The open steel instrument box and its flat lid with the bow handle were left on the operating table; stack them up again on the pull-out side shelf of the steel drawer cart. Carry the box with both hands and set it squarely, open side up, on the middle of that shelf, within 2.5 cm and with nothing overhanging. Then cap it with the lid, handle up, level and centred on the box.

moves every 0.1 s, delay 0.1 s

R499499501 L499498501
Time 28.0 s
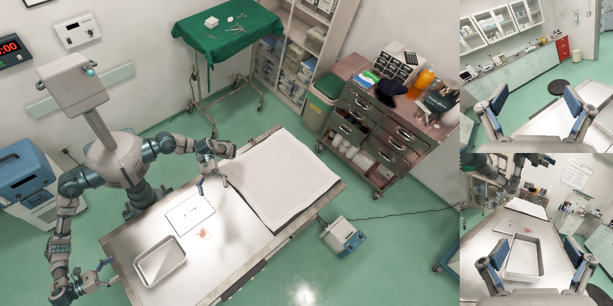C557 R388805306584507554552461424096e302842332 L490755367521508402409537484096e505815458

R499497501 L499497501
R499492501e499493499 L499493501e499495500
R499487501e498485499 L499487502e499489501
R499482501e498480500 L498481503e498484502
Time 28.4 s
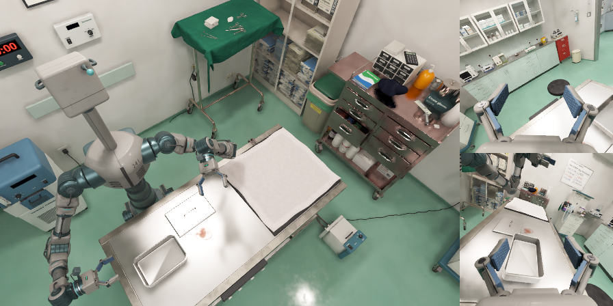C557 R388802306584507554552461424096e301839332 L490752367521508402409537484096e505813458

R499478501e499477500 L498478502e498480501
R499474501e499474499 L499474501e499476501
R499472501e499473497 L499471501e501473500
R499474501e499475498 L499474501e500476500
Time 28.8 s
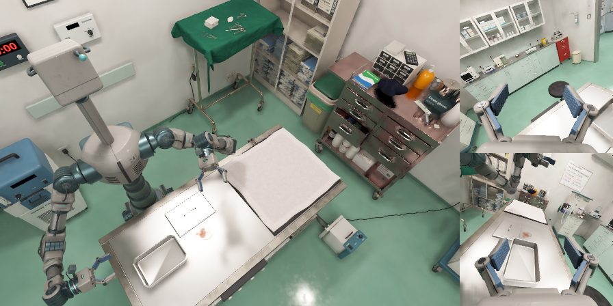C557 R388792306584507554552461424096e300828332 L490742367521507402409537484096e505802459

R499477500e500477499 L499477500e499480500
R499479501e500478500 L499479500e498481500
R499478501e500477500 L499478501e499480501
R499478501e500477499 L499478501e499480501
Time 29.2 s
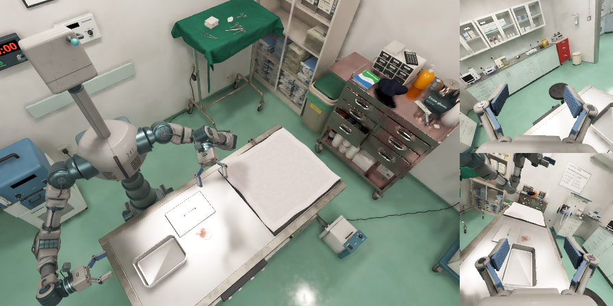C557 R388782306584507554552461424096e299818332 L490732367521508402409537484096e505792459

R499479501e500478500 L499478501e499481500
R499479500e501478500 L499478501e499481500
R499478500e501477499 L499478501e499480500
R499479501e500478500 L499479501e499481501
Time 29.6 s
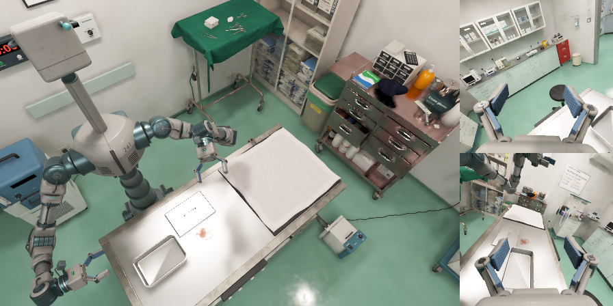C557 R388773306584506554552461424096e299808332 L490723367521508402409537484096e504783459

R499479501e500478500 L499479501e499481500
R499477501e500477499 L499477501e500479500
R499478501e500478499 L499478500e500479500
R499480501e501479500 L499480501e499482500
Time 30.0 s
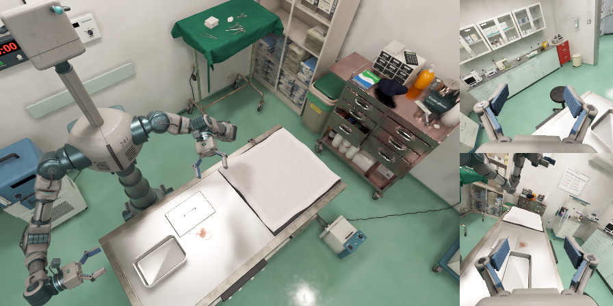C557 R388764306584507554552461424096e298798332 L490714367521508402409537484096e504774460

R499479501e501478499 L500479501e499481500
R500478501e500478499 L499478501e500480500
R499479501e500478499 L499478501e500480500
R499480501e500478500 L499480501e499482500
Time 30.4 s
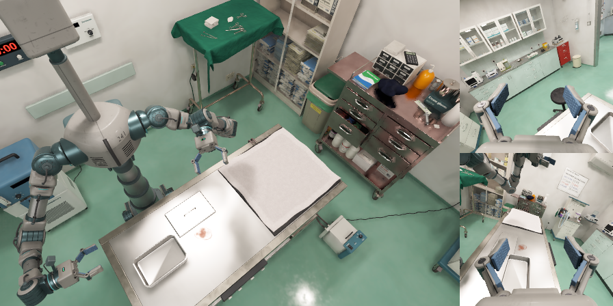C557 R388756306584507554552461424096e298789332 L490706367521508402409537484096e504765460

R499484501e500480501 L499484501e497486502
R499489501e500486500 L499489501e498491501
Re500493499 L499494501e499496500
hold
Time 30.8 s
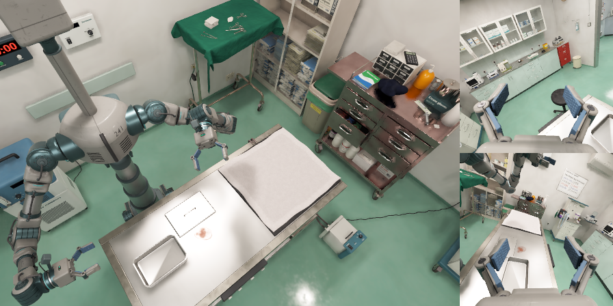C557 R388751306584507554552461424096e297783333 L490701367521508402409537484096e503761461

hold
hold
B499496505
B498488514
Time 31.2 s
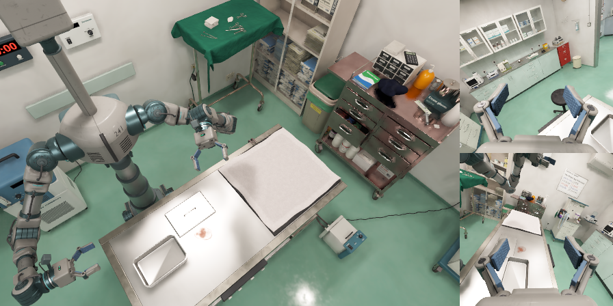C557 R388751306584507554552461424096e297783332 L491702367521508403409537483096e502761461

B496477526
B494467537
B493457548
B492449557
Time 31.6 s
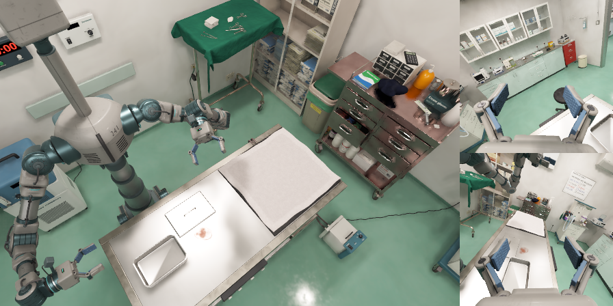C557 R390751304577507563560461430096e294783320 L485702376531507405411537474096e486760469

B491443565
R496499497 B491439570
B491436574
B491435576
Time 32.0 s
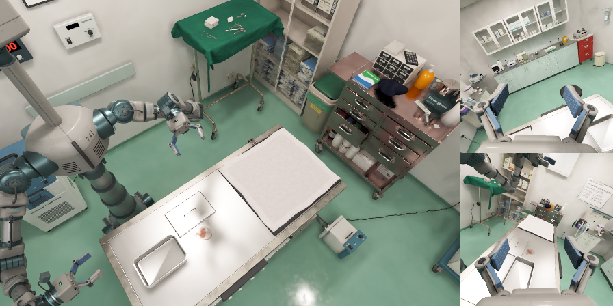C557 R389751298563506578573461444096e294783295 L467701388550507414418537456096e451760481

B491434577
B491435574
B491438571
B492443565
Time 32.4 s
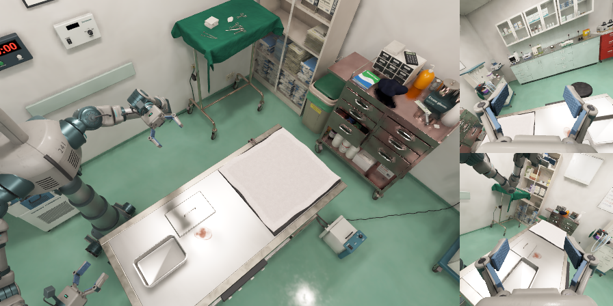C557 R392751293544506590584461462096e301783269 L447701399568508427430537439096e410760486

B492450558
B493458549
B494466539
B496476528
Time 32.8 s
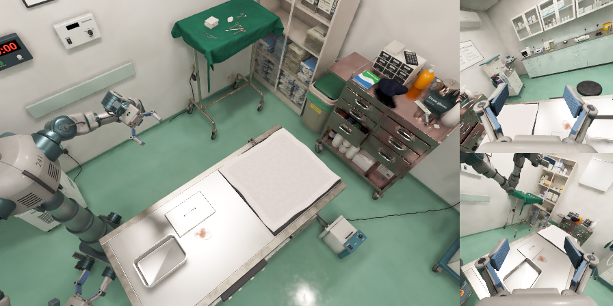C557 R394751289530506595589461475096e308783253 L433701402579508439441538429096e382761483

B498487516
hold
hold
hold
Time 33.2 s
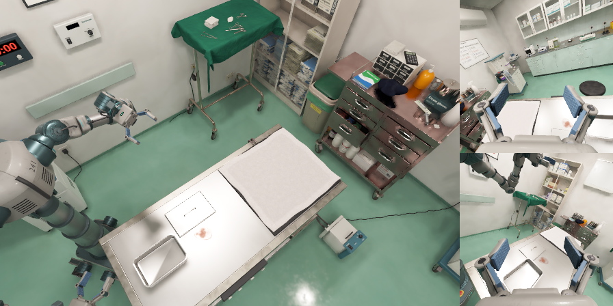C557 R395751290527506596589461478096e310783250 L431701403580508441443537427096e377761483

hold
hold
L496497496
hold
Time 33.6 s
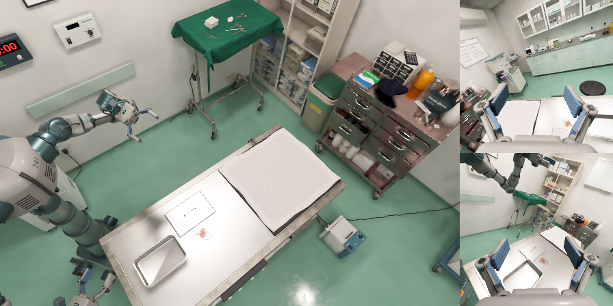C557 R395751291527507596589461478096e309783250 L431701405580508441443537427096e378760483

hold
hold
hold
R499507503497498500460 L504513493501500502460
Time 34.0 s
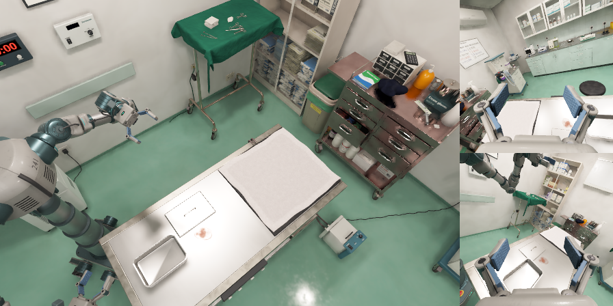C557 R395751290527506596589461478096e309783250 L431701404580508441443537427096e378760483

R499517506494496501460 L509527485502500505460
R500524507492495502460 L513537479503501507460
R500526507491494502463 L515543475504501509465
R499528507490493502500 L516546474504501509500
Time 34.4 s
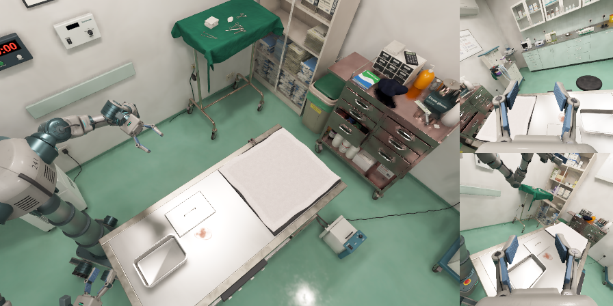C557 R395761293520517597591461488050e311782250 L437717395578518441438534429050e379766478

R499528507490493502500 L515546474504501509500
R499528508490493502500 L515546474504501509500
R499528508490493502500 L515545474504500509500
R499528508490494502500 L514545475504500509500
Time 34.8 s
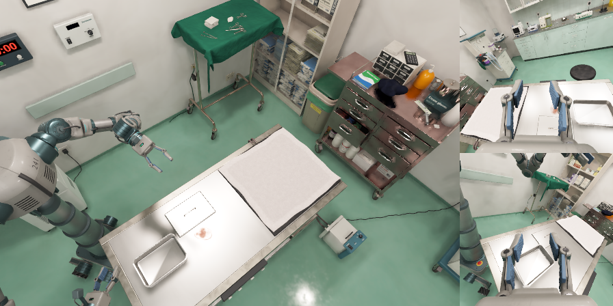C557 R396774296508532595593464504049e315781251 L444738383574532441433530432050e381773470

R499529508490494502500 L513546475504501509500
R499529508490493502500 L511547475504501509500
R499529508490493502500 L509547475503500510500
R499529508489493502500 L508548475504500510500
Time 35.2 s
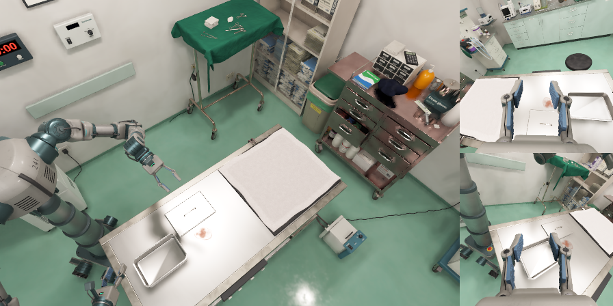C557 R396787299498545589593468518049e319781253 L449759372568545443429524434050e382780461

R499529507489493502500 L506548475504501509500
R499530508489493502500 L504548476504501509500
R499530508489493502500 L502549477504501510500
R499530508489493501500 L500549477504501510500
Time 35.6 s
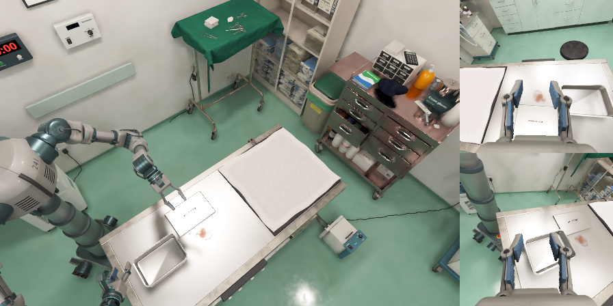C557 R396801303487558580591476533049e324781255 L451781361560558445425518436050e382785452

R499530508489493501500 L498550477504500510500
R500530508489493502500 L496549478504500509500
R500530508490493502500 L495549478504501509500
R500529507489493502500 L494549479504501510500
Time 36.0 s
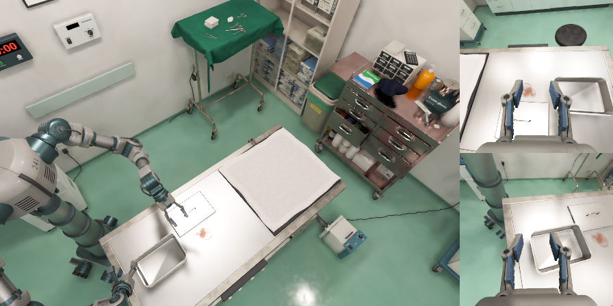C557 R397815306477569568588484546049e329782259 L450803351550570449422511438050e381790442

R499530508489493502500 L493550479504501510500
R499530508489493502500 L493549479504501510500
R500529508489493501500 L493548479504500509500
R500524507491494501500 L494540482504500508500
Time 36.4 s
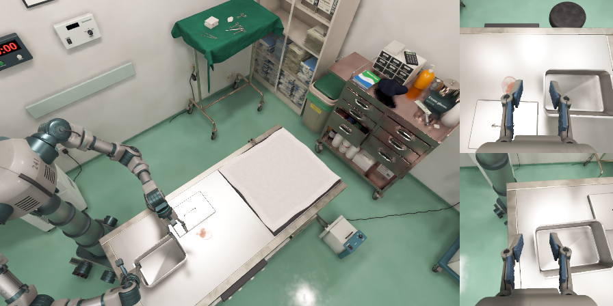C557 R397829309468578553582495557049e336782265 L448826341539580453421503439050e380793431

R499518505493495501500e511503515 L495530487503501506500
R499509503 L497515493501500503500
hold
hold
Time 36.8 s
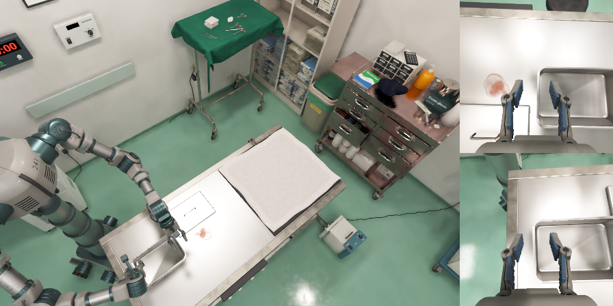C557 R397835311464581547580500560049e338783269 L447835337534583455420500440050e380794426

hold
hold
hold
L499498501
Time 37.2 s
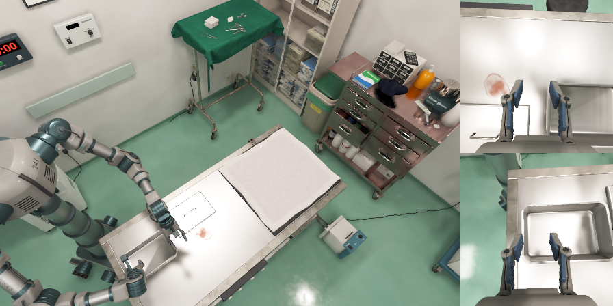C557 R397834311465581547580500560049e338783269 L447835337534583455420500440050e380794426

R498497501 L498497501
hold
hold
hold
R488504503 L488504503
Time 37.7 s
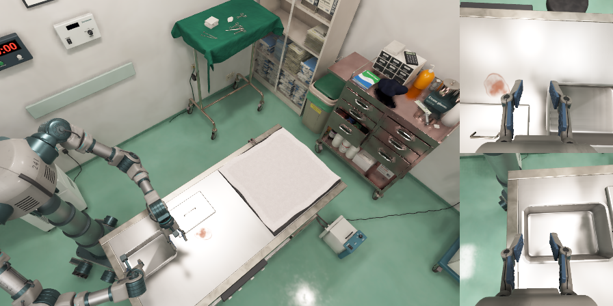C557 R397834311465581547580500560049e338783268 L446834337534583455420500440050e380794426

R477509506 L476510506
R469513507499499500500 L469514508e481514511
R469515507 L469516508500501500500e480513510
R478519505 L478520505
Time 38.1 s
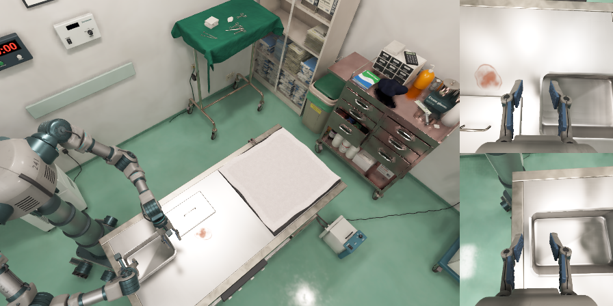C557 R386840313464581546579500561049e329787265 L435840340534583455420500440050e372799431

R490523502 L490523502
R497524501 L498525501
R499523501 L499524501
R499519501 L499519501
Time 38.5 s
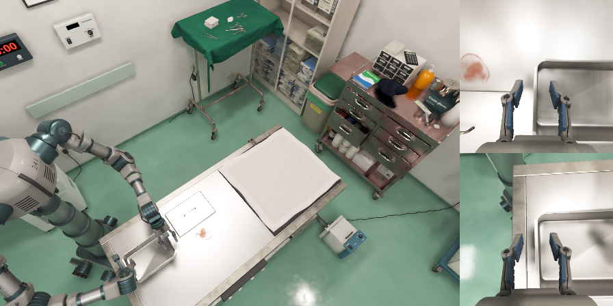C557 R383851314464581546579500561049e327790267 L432851341533583455420500440050e369801431

R499513500 L499513501
R499506500 L499506501
hold
hold
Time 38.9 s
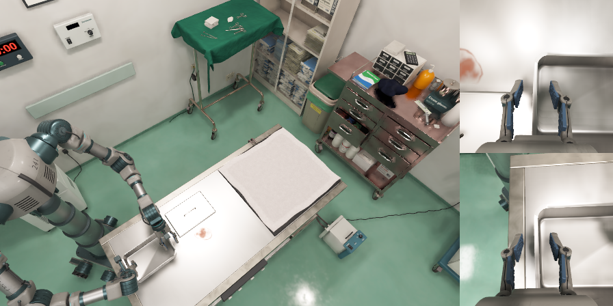C557 R383855314464581546579500561049e327791269 L432855341533583455420500440050e368802430

R499498501500500500460 L499498501500500500460
R499498501500500500460 L499498501500500500460
R499498501500500500460 L499498501500500500460
R499499501500500500461 L499498500500500500467
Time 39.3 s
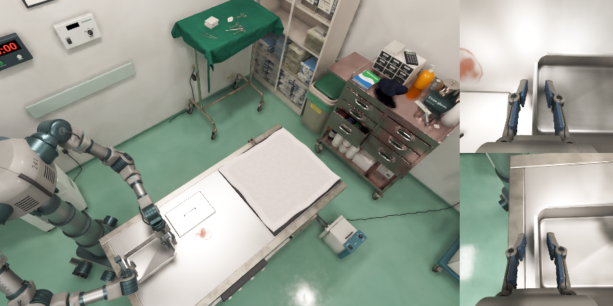C557 R383855314464581546579500561021e327791269 L432855341533583455420500440013e368802430

hold
hold
R499498500
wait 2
R499484500 L500484502
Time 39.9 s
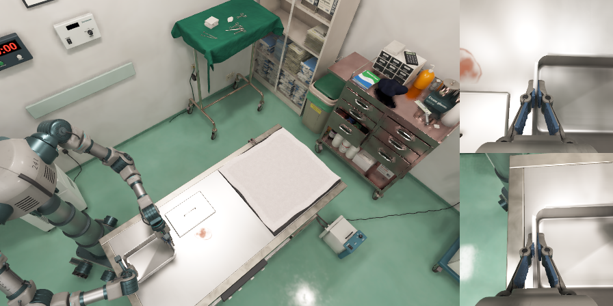C557 R383855314464581547579500561002e328791269 L432855341533583455420499440003e368802430

R499468500 L500469502
R499458501 L501458502
R500454504500501500500e502493492 L502454503500501500500
R501453510500503501500 L505453505500504500500
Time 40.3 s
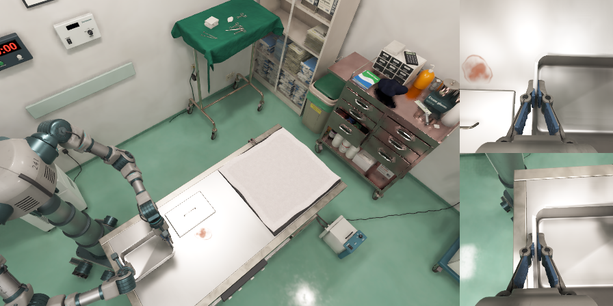C557 R384839315465582546580500560002e327788264 L433840341533583455420500440003e371799433

R503454516501505501500 L508453508500506500500
R506455523501507500500 L512454510500508499500
R508456529501509500500e515489500 L515456512500510499500
R508458533501510501500e518488502 L515458514500511499500
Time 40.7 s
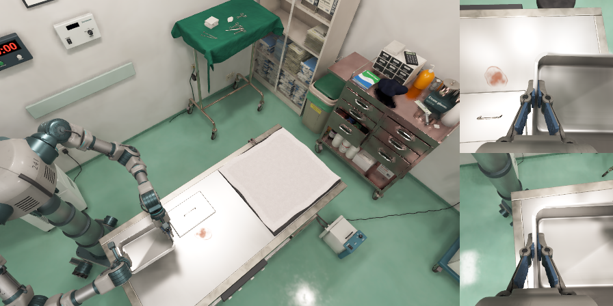C557 R386820324470582550586500551002e330785263 L438821345528583452414499450003e380792437

R509459534501511500500 L516459514500511499500
R510460535501512500500 L516460514500512499500
R511460536501511500500 L515460514500512500500e519480502
R512460536501511500500 L514460514500511499500
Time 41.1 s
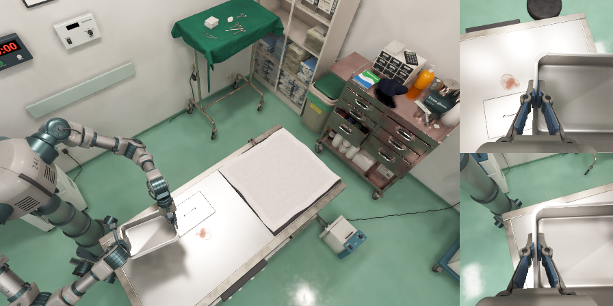C557 R390804338479582554593500536002e338782267 L445804351519583448406499465003e389783440

R511461534501511500500 L513462513500511499500
R510467528501509500500 L510468510500509499500
R507474521501507500500 L507476508500507500500
R504485511501504500500 L502486503
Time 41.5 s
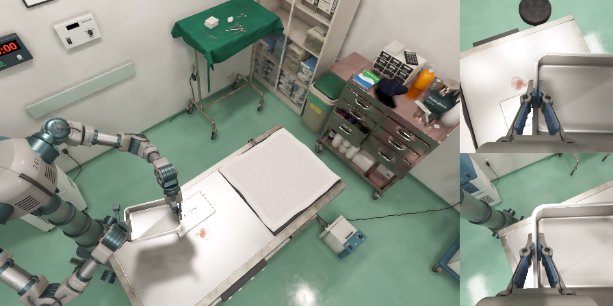C557 R395790351486582556597501523002e346779273 L451791355512583446403499478003e395775440

R501494503 L499494500500502499500
hold
hold
hold
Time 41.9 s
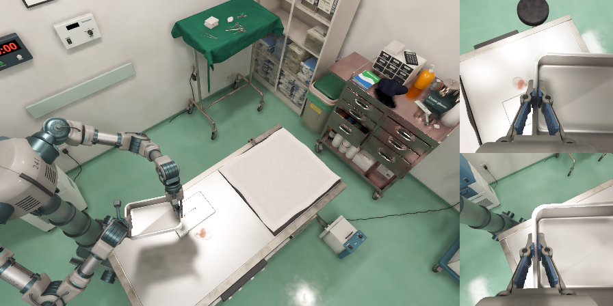C557 R395789352486581556597501523002e347778274 L451790356511583446402499479003e395774440

Le503493505
Le506485511
Le507481514
Le507480513
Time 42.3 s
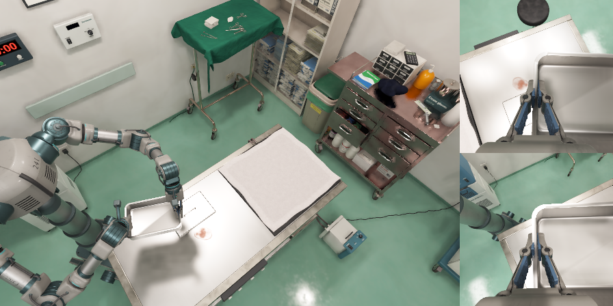C557 R395789352486581557597501523002e347778274 L451790355511583446402500479003e397769445

hold
Le502494502
hold
hold
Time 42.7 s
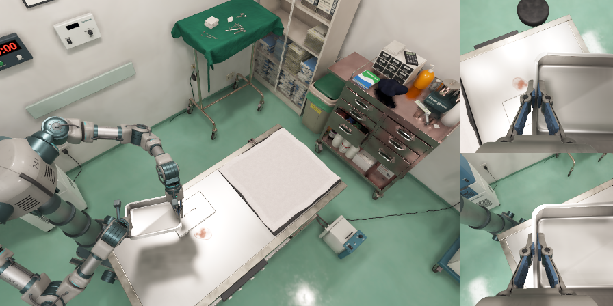C557 R395789352486581557597501523002e347778274 L451790356511583446402500479003e398765447

hold
B500501500
B501505501
B502511502
B503518503
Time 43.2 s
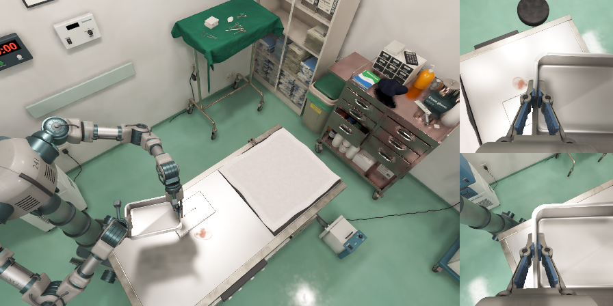C557 R395789352486581557597500523002e348778276 L451789356512583446402500479003e399765449

B504524504
B505530504
B506535505
B507540506
